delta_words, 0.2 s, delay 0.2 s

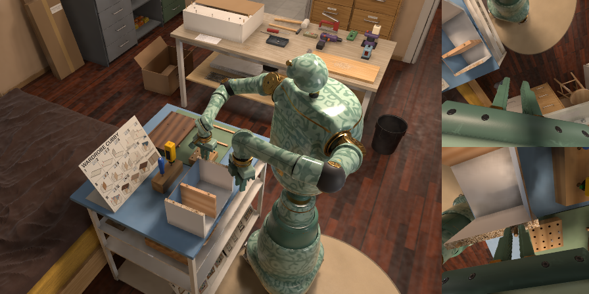R -79 1367 1368, -1 100 0, -87 -1 49, 13. L 69 1062 917, -2 100 -2, 42 -1 -91, 22. Base. Camera 1562, 0 69 72, 100 0 0

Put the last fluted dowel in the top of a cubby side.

R up 13 tipaway 0 L right 0 B500500500
